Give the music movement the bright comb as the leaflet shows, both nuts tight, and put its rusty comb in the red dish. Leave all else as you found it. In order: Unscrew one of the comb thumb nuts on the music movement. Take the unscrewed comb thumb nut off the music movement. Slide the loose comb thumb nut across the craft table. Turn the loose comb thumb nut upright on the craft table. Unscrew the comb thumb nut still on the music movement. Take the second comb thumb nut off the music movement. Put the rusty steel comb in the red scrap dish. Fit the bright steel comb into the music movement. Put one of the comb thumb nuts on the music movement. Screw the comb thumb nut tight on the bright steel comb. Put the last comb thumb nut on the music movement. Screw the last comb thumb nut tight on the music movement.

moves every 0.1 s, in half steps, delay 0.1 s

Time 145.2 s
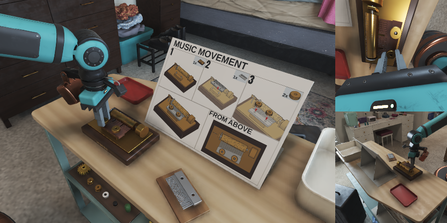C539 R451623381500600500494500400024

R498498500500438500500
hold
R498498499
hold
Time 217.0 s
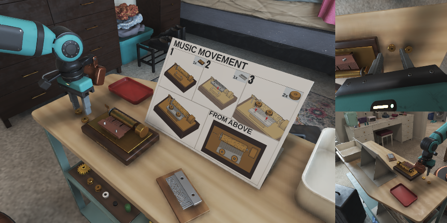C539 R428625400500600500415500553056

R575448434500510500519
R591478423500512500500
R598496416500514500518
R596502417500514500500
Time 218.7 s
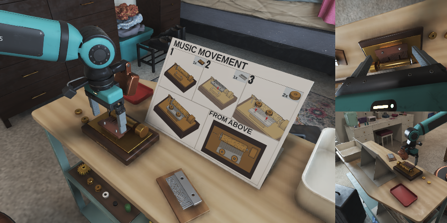C539 R456621377500600500423500564110

R499534498
R497530500
hold
hold
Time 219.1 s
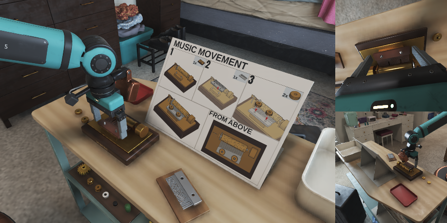C539 R456625377500600500423500564110

hold
hold
R500498500500500500460
R500498500500500500460
R499498498500500500460
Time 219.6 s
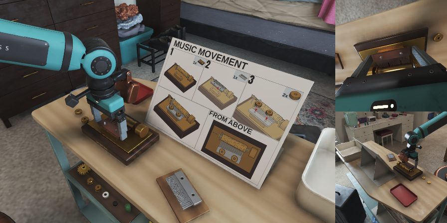C539 R456626377500600500423500564108

R499498498500500500490
R497498500500500500490
R497498500500500500490
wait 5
R499486498
R500472500
R498450504
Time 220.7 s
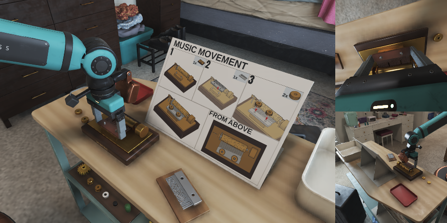C539 R456625377500600500423500564099

R499438514
R498442548
R501458588
R501478619
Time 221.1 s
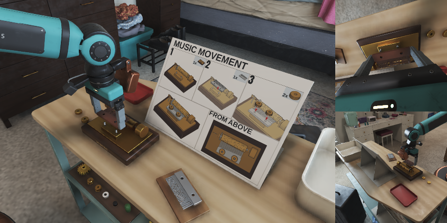C539 R456617382500600500423500564099

R500492638
R500498643
R499500646
R500502646
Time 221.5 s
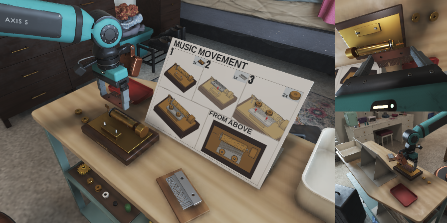C539 R457616404500600500423500564099

R500504646
R500504646
R501508642
R501530627
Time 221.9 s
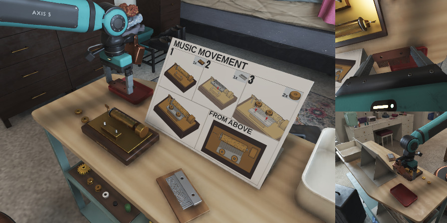C539 R457617424500600500423500564099

R502552605
R501564570
R499560537
R499540514
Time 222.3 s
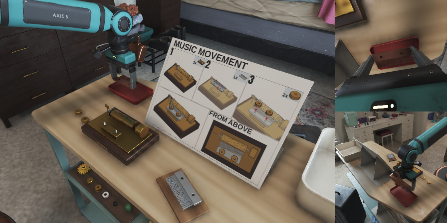C539 R458625440500600500423500564099

hold
hold
hold
hold
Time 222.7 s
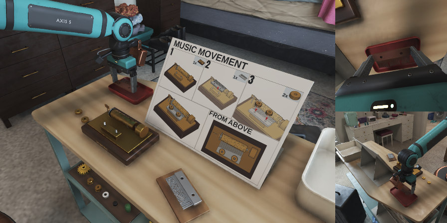C539 R457629442500600500423500564099

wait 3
R500496497
hold
hold
R505502509
R509512521
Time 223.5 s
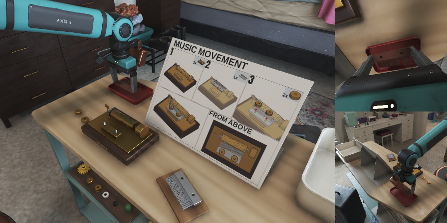C539 R458629442500600500423500564099

R511532522
R507546515
R502546506
R500538503
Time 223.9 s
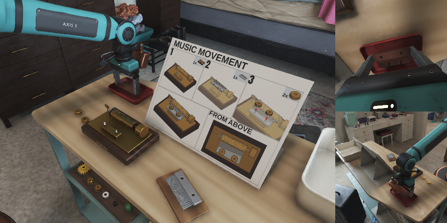C539 R459635445500600500423500564099

R500522500
R499510498
hold
R499498498500500500511
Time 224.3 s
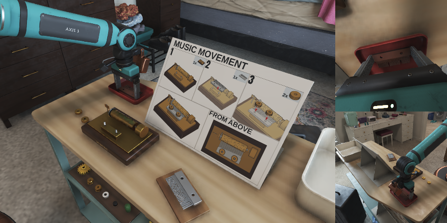C539 R459639445500600500423500564099

hold
hold
hold
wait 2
R499480498
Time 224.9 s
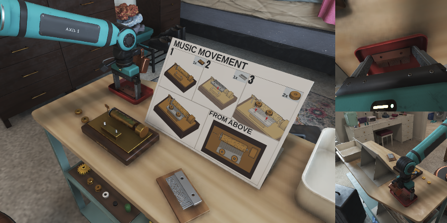C539 R459639445500600500423500564110

R499456498
R500420497
R499392493500504500500
R496386477500516500500
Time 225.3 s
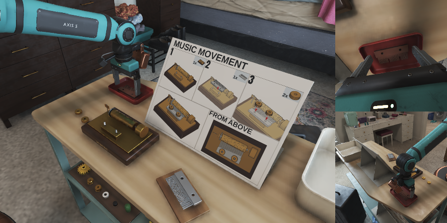C539 R459632445500600500423500564110

R495394460500530500500
R494426444500540500500
R493456435500548500500
R494482431500550500500
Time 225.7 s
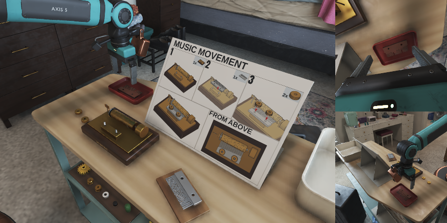C539 R459616437500600500437500577110

R493492430500552500500
R494498429500552500500
R493498430500552500500
R494498429500552500500
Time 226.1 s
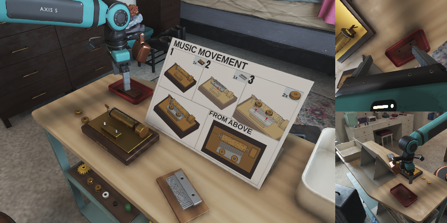C539 R458616428500600501458499591110

R493496430500552500500
R493496428498552499500
R492498430498552499500
R493498429498552500500
